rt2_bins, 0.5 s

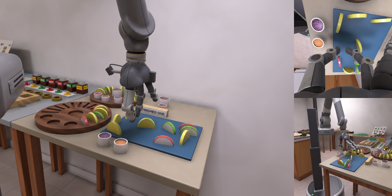R 227 -397 96, 8 -6 -99, 72 -68 10, 15, tips 0 -20 176, 30 124 157, 0 18 179, -30 124 157. Base. Camera -326 -196 333, 88 -38 -29, -38 -92 7

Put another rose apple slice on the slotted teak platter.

0 70 73 118 127 129 156 229 128 128 128 128 128 128 128 128 128 128 128 128 128 128 128
